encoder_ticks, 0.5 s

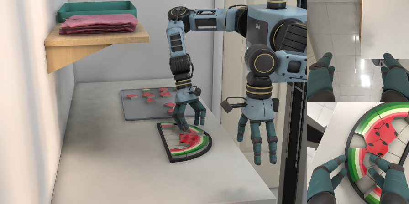R joints 92 31 -116 115 -88 50 -125, 338 -13 35, -14 31 -94, 91 41 0, 52, tips 19 -34 131, 19 34 131, -19 34 131, -19 -34 131. L joints 108 117 -100 124 -93 99 -82, 282 480 162, 0 0 -100, 0 -100 0, 112, tips 19 66 131, 19 -66 131, -19 -66 131, -19 66 131. Torso joints 633. Base. Camera 637 1388 602, -11 -94 -32, -99 12 -2
3092,2406,732,3360,1050,2619,624,52,19,-34,131,19,34,131,-19,34,131,-19,-34,131,3275,3374,907,3462,987,3176,1117,112,19,66,131,19,-66,131,-19,-66,131,-19,66,131,633,0,0,2048

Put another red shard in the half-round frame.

3183,2611,686,3495,982,2609,861,51,19,-33,131,19,34,131,-19,34,131,-19,-34,130,3262,3373,918,3463,991,3173,1118,112,19,66,131,19,-66,131,-19,-66,131,-19,66,131,632,0,0,2048
